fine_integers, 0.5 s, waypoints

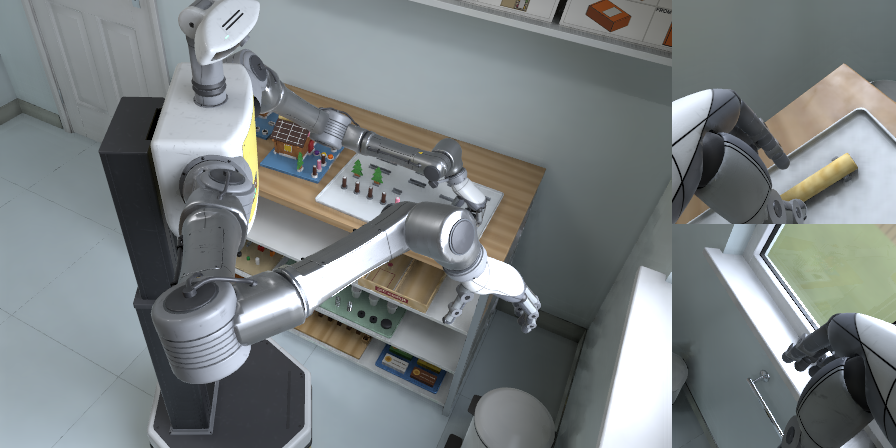R 544 -445 495, 0 0 -100, 100 0 0, 104, tips 9 -10 133, 25 112 135, 7 113 135, -11 113 131. L 724 235 51, -1 1 -100, -85 52 2, 19, tips 15 -26 134, 16 -75 135, 7 -47 80, -11 -44 71. Base. Camera 251 -1039 1265, 5 72 -69, 100 -3 4
54388,-44505,49472,-22201,-22187,8,10370,877,-991,13309,2489,11226,13492,652,11268,13534,-1137,11309,13134,72376,23528,5150,15264,-27342,-190,1905,1456,-2597,13372,1631,-7527,13523,673,-4716,8013,-1079,-4380,7137,0,0,0

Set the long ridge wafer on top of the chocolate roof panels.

54320,-44442,49515,-22201,-22195,18,10370,878,-985,13311,2491,11222,13493,654,11266,13535,-1140,11305,13136,72627,23331,4477,15318,-27422,-50,1888,1438,-2587,13371,1575,-7491,13517,685,-4717,8070,-1078,-4435,7137,-1,1,2
